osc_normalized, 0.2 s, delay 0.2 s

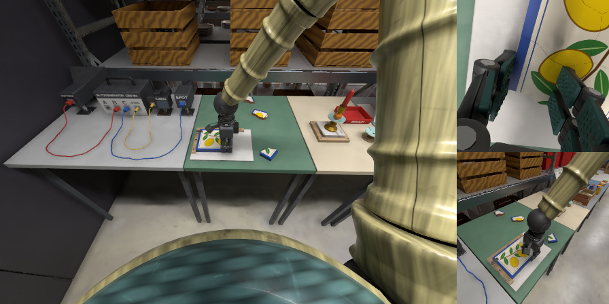R 655 -79 39, 11 -2 -99, 98 -17 12, 48. Camera 128 -11 577, 66 -9 -74, -14 -99 0

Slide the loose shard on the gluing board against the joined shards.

[0.003, 0.004, -0.001, 0.000, 0.000, 0.000, -0.10]
